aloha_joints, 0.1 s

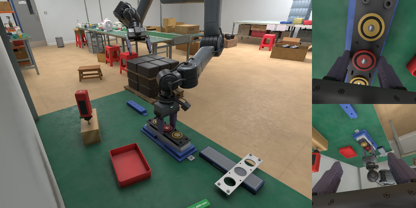R joints 18 22 -43 125 -77 -42 61, 303 53 312, 11 64 -76, -98 17 0, 94. L joints -4 5 29 85 -48 -81 -61, 357 411 68, 0 0 -100, 98 17 0, 57. Torso joints 643. Base. Camera 686 949 515, -41 -78 -47, -88 47 -2
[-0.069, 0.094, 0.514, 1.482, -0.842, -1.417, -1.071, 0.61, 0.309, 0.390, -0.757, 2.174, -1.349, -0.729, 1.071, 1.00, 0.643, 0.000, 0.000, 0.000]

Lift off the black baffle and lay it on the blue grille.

[-0.057, 0.064, 0.562, 1.516, -0.884, -1.462, -1.084, 0.50, 0.310, 0.390, -0.757, 2.174, -1.349, -0.730, 1.070, 1.00, 0.643, 0.000, 0.000, 0.000]
